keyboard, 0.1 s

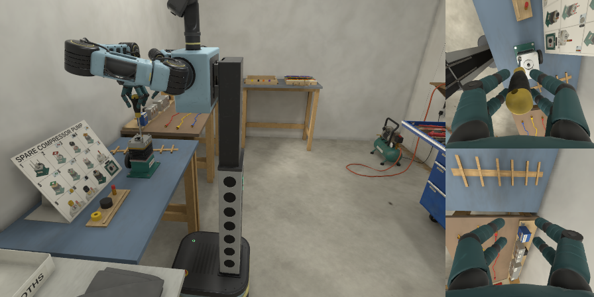R -429 342 1501, -35 93 14, -94 -34 -8, 46, tips 18 -31 131, 19 31 131, -19 31 131, -19 -31 131. L -383 305 1139, 0 100 0, -95 0 33, 30, tips 19 23 131, 19 -23 131, -19 -22 131, -19 23 131. Base. Camera 667, 0 42 91, 100 0 0

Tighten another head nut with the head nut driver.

L> r4 q12 x1
